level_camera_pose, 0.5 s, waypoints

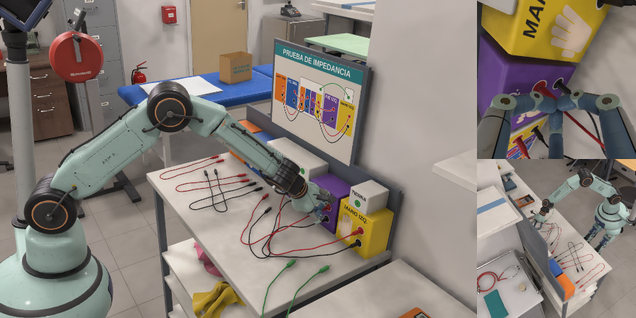R 257 732 1052, 54 75 40, -70 66 -29, 2, tips 0 -8 131, 8 4 133, -9 4 133. Camera 1677, 0 47 88, 100 -1 0
R564683513554575540430566471002t500500500i500500500m500500500

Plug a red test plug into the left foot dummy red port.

R567683515554574540431566471000t500502499i493497495m507497495
